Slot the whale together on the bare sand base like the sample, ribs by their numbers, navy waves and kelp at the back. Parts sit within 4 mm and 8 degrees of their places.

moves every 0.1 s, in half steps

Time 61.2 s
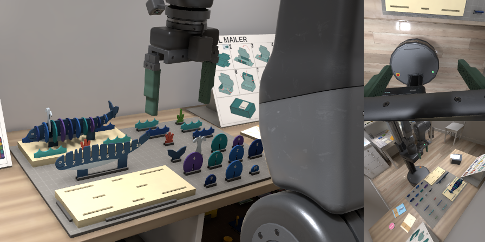C521 R505561418500600500572500569110e530454343

hold
B501497500
B505488500
R502500501 B510475500
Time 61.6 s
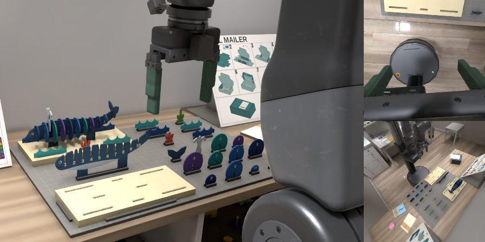C521 R506560421500600501572500569110e531454345

B515463501
B519454501
B523447501
B524443500
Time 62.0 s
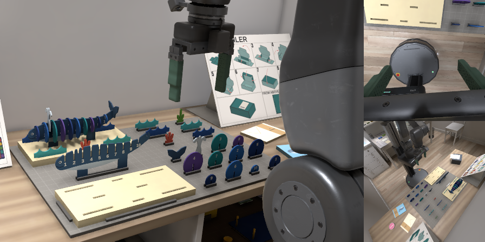C521 R515561441500600500572500569110e539454363

B525441501
B524443501
B522447501
B519453500
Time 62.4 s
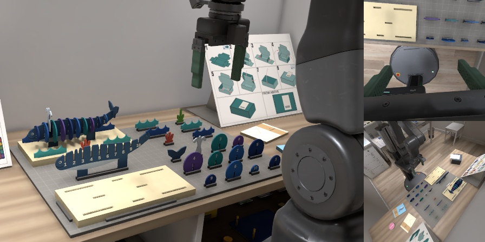C521 R525561465500600500572500569110e549454388

B516462500
B512472500
B506485500
hold
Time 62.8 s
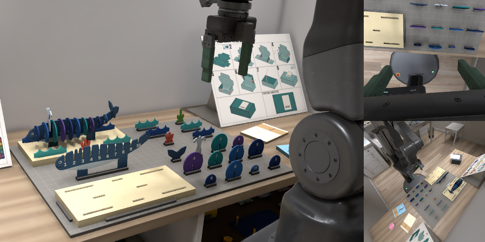C521 R529561476500600500572500569110e555454400

hold
hold
hold
hold
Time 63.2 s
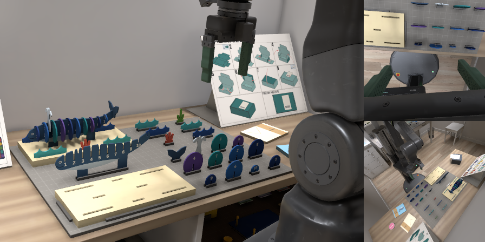C521 R529561475500600500572500569110e555454400

hold
hold
R480506498500514500460
R459512496500528500460
R447516494500534500460
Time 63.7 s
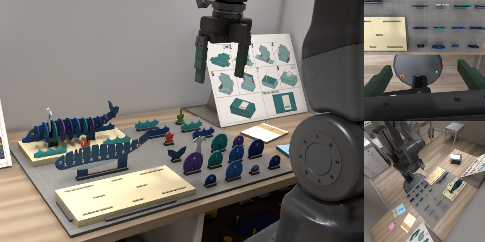C521 R525562475500600500579500562099e553454402

R445518494500536500460
R445518496500536500460
R447518496500538500460
R447520494500538500476
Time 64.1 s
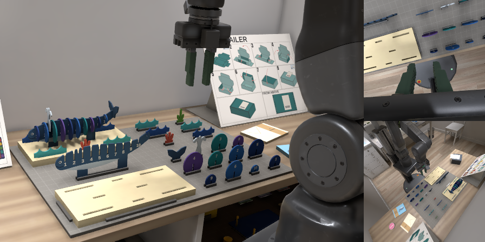C521 R513566474501600500592499538020e547456405

R445520494501538503500
R445520496501536503500
R447520494500536500500
R447522494500538500500
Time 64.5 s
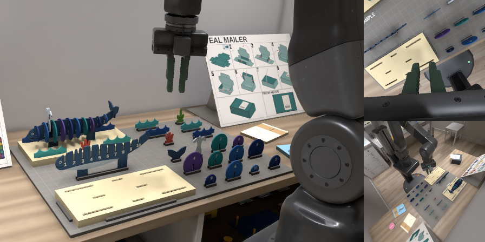C521 R501571473500600500599500512015e541458409

R447522496500538500500
R449522495499538502500
R449524495499538502500
R449526495500536500500
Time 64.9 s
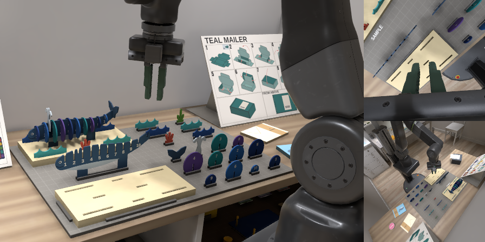C521 R490576472500600500599500483015e533461413

R449526495500536500500
R451528495502538501500
R453530496502538501500
R453532496499538502500
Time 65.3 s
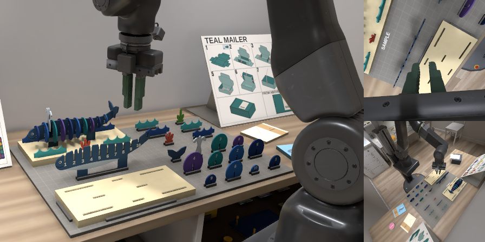C521 R479582472501600500590499457015e524465416

R456534495499538502500
R459536496500536500500
R464540495500536500500
R468544496501538503500
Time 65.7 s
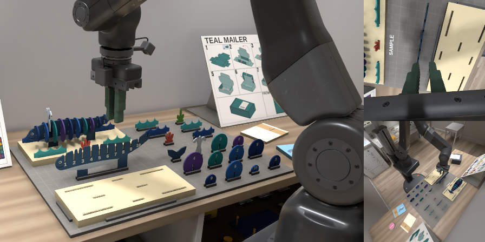C521 R470590471501600500575499434015e515470419

R474548496502536501500
R482546497500530500500
R490540499500520500500
R496522499499510502500
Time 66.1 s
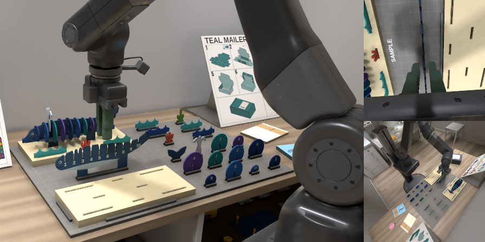C521 R465600471501600500558500419015e508475422

hold
hold
R502498501502500501500
hold
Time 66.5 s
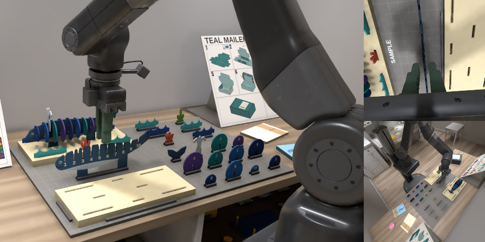C521 R465601471500600500557500418015e508476423

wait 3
R503498499
R503496497
hold
R503498499
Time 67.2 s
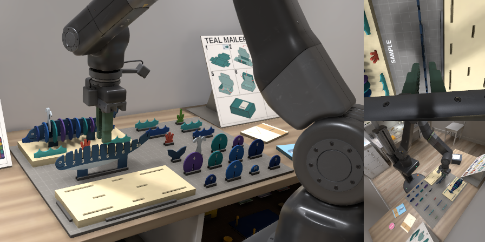C521 R465601471500600500557500418015e508475422

hold
hold
R502518501
R500534500
R500540500
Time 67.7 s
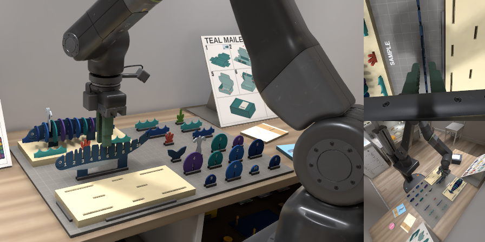C521 R465605471500600500557500418015e506477424

R503534499
R503522499
R503512499
hold
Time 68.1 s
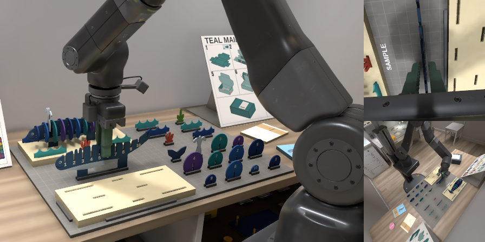C521 R465610471500600500557500418015e504480426

hold
R500498500500500500485
hold
R503500499
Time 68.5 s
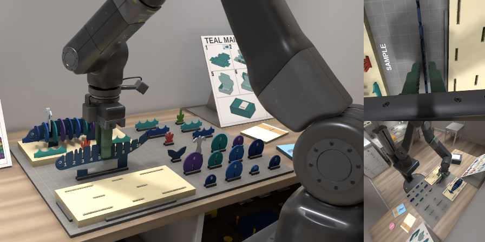C521 R465610471500600500557500418015e503480426

hold
hold
hold
hold
hold
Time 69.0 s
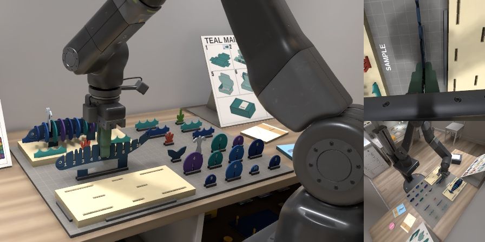C521 R465610471500600500557500418002e503480426

R503480499
R504460493
R516450474
R527456452
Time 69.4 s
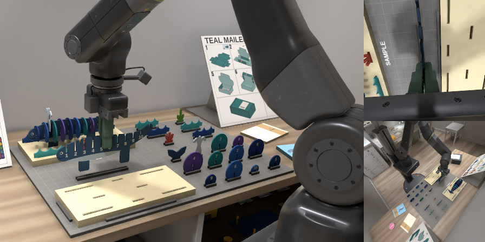C521 R467603467500600500557500418002e507476422

R539474435
R546494426
R544504426
R539508435
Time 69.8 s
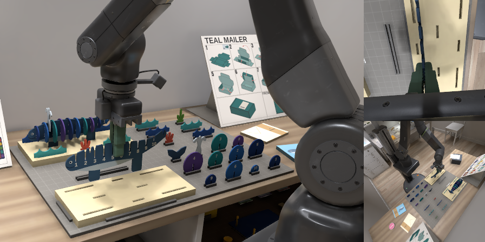C521 R476602452500600501557500418002e514469413

R529514454
R517518472
R508514488
hold
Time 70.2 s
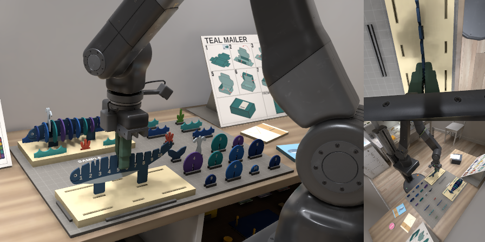C521 R479605447500600500557500418002e514468411

hold
R503498499
hold
R503502499
R502504501
R502508501
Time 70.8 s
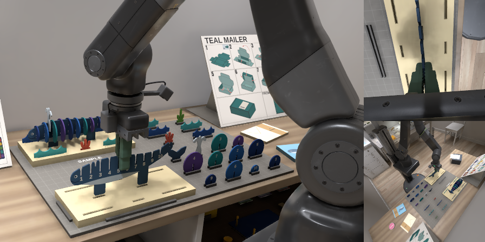C521 R479605447500600500557500418002e513468411

R501510498
R501510498
R503510499
R502510501
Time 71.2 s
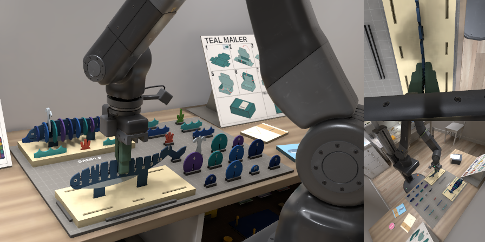C521 R479608447500600500557500418002e512470412

R503512499
R503510499
hold
hold
R503498499
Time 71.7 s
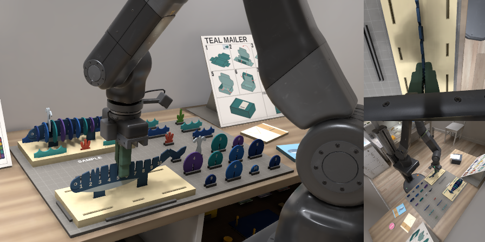C521 R479609447500600500557500418002e510470412

hold
hold
hold
R502498501500500500512
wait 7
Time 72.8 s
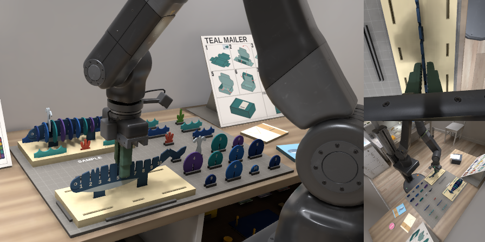C521 R479609447500600500557500418014e511470412

hold
hold
R501492498
R501472498
R502446501
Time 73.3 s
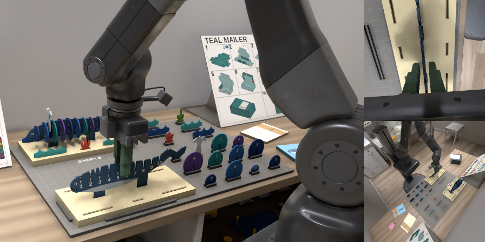C521 R479607447500600500557500418014e512469411

R505420506
R508410521
R517426553
R524452585
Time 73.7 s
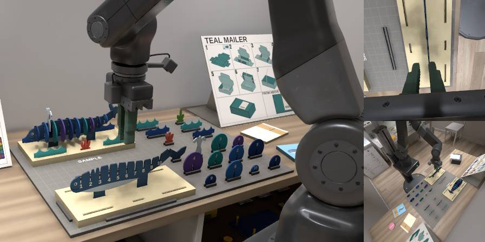C521 R480590452500600500557500418014e524463408

R527478602
R528496607
R528508607500500500500
R528514605
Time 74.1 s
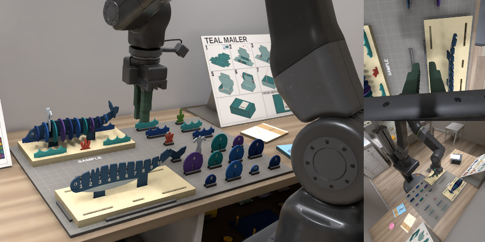C521 R486588475500600500557500418014e525466420

R530516606
R530518606
R528518605
R528518605
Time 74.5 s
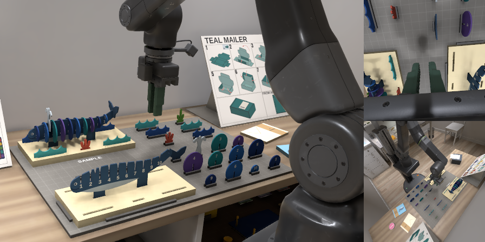C521 R492592498500600499557500418014e523473435

R528518605
R528518605
R528516605
R528516605
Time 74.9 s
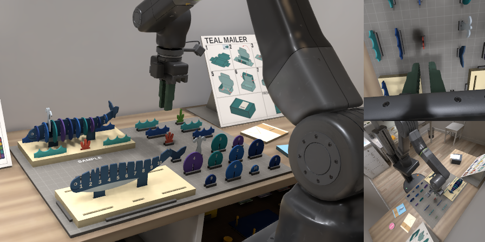C521 R499596521500600499557500418014e524483450

R528518605
R528518605
R528518605
R527518602
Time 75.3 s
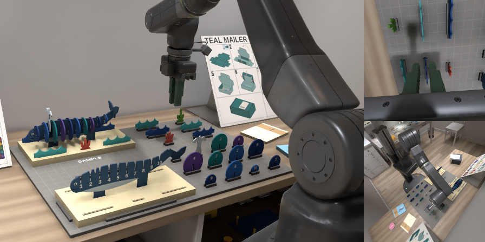C521 R505600544500600499557500418014e525498465

R525520596
R521524582
R515530555
R508530528
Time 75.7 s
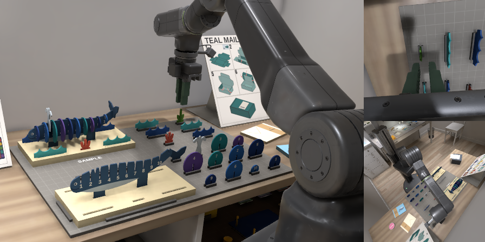C521 R510606561500600499557499418014e527514476

R502516507
hold
hold
hold
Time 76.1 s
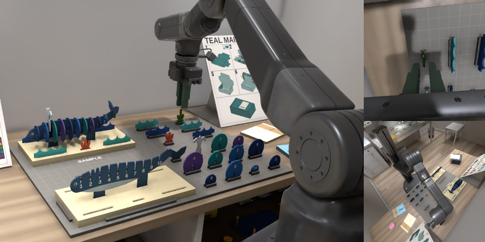C521 R510608562500600500557500418014e527517477

hold
R499498497
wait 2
R499518496
R497536495
R497542497
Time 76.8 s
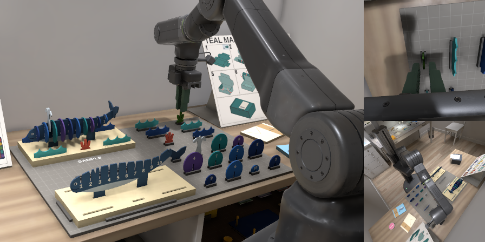C521 R509612562500600500557500418014e526518478

R499534497
R501522498
R501512498
R501502498
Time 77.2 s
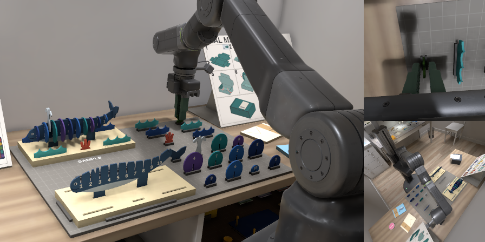C521 R509618562500600500557500418014e526522479

hold
R501496496500500500486
R501498498
hold
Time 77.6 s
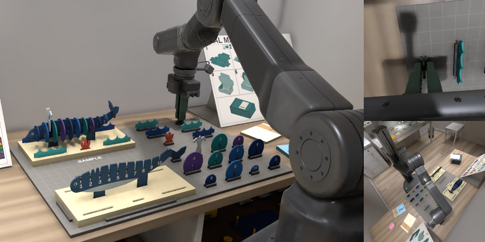C521 R509618562500600500557500418002e526522479

hold
hold
hold
R499476496
